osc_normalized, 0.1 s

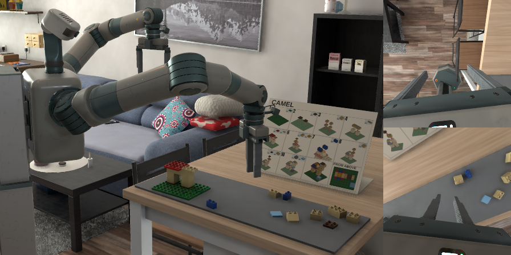R 617 -426 982, 4 0 -100, -10 -99 0, 42. L 518 268 1204, 0 0 -100, 58 -82 0, 128. Base. Camera -225 -1763 1546, 40 88 -26, 91 -41 1

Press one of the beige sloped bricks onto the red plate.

[0.084, -0.060, -0.041, -0.001, 0.009, 0.110, 0.35, 0.000, 0.000, 0.000, 0.000, 0.000, 0.000, -1.00, 0.000, 0.000, 0.000]
